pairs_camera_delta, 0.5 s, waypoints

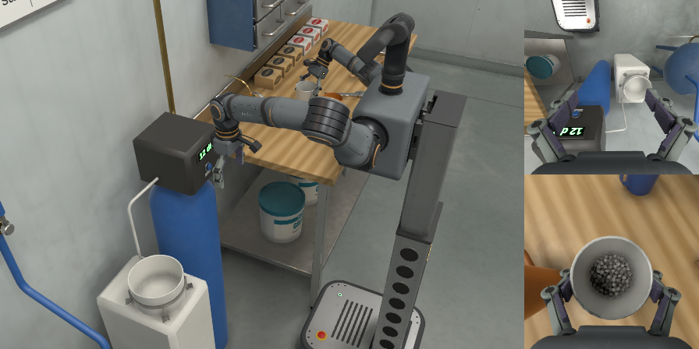R 188 -355 2285, -46 84 28, -56 -52 64, 91. L -91 2 1479, 1 77 64, -43 58 -69, 106. Camera 2135, -1 -77 -64

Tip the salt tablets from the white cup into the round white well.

R: position x=-46 y=-15 z=-91 rotation rx=-0.6 ry=-2.1 rz=-1.9 grip=-13 | L: position x=+26 y=+38 z=+58 rotation rx=+14.0 ry=-2.6 rz=-19.4
